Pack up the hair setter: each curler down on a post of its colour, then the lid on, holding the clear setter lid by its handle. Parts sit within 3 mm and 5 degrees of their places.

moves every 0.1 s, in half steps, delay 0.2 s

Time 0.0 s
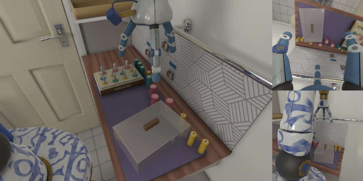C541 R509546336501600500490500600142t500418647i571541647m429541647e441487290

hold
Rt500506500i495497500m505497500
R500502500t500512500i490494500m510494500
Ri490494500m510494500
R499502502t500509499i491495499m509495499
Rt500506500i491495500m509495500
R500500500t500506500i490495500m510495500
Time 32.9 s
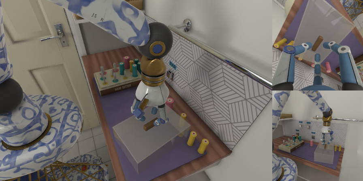C541 R510594326500600500443500582036t500474646i522513647m477513646e438493323

R500502500
R499512502
R499522504
R501532504
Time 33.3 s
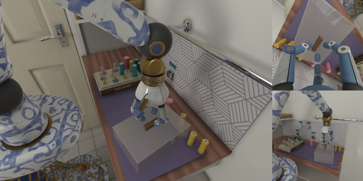C541 R510594326501600500443501582036t500474646i522513647m477513646e438493323

R499534502t500502500i498498500m502499500
R500526500t500507500i493496500m507496500
R500512500t500511500i490494500m510495500
R500504500t500511500i490494500m510494500
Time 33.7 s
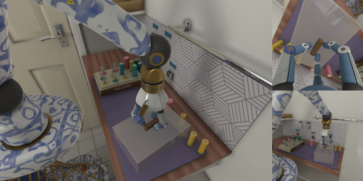C541 R510601326500600500443500582034t500475646i521512647m478512646e441495323

Rt500500499i497498498m503498498
Rt500508494i486491490m513492491
Rt500518488i476485481m524485482
R501500498t500523486i473483478m527483479
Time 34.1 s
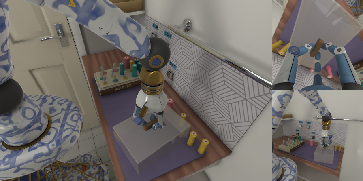C541 R510602327500600500443501582020t500481646i515509646m485509646e442495323

Ri478484482m521485483
Rt500524487i481483485m518484485
Ri484483486m517483485
R500494500i484482486
Rt500524486i484481486m517482485
hold
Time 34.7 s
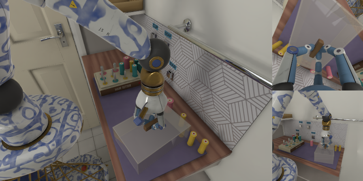C541 R510602326500600500443501582011t500483645i507508642m492508643e442495323

Ri485481486m516481486
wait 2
R496488501t500524486i486480486m515481485
R489480503
R477482508500506500500
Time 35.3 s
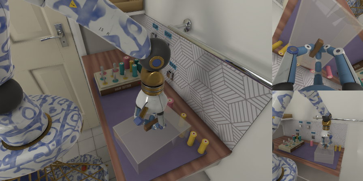C541 R510602326500600500443500582010t500482645i507508643m492508643e442495323

R468486512500512500500i487480487m514481486
R466494512500514500500
R470502511500514500500
R482508506t500525485i489480487m513481486
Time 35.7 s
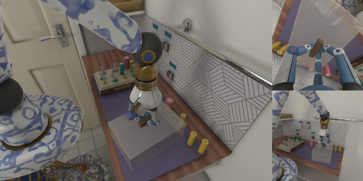C541 R505599328501600500448501585010t500482645i507507643m492507643e437493324

R493508502
R498506499m512480487
R500504500t500520489i489487490m512488490
Rt500507497i497495497m503495497
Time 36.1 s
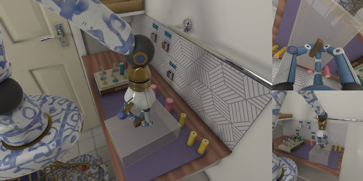C541 R502602330501600500452500588010t500481645i507507643m492507643e435492325

R500498500t500499500i500501500m500501500
Ri501500500m499500500
Rt500498500i501500500m499500500
Rt500498500i502500500m498500500
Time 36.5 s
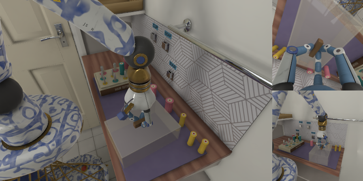C541 R502602330501600500452501587014t500480646i508508644m490508644e436492325

Rt500497500i503501500m497501500
Rm497501499
Rt500500499
Rt500501500i506502501m495502501
Ri507502501m494502502
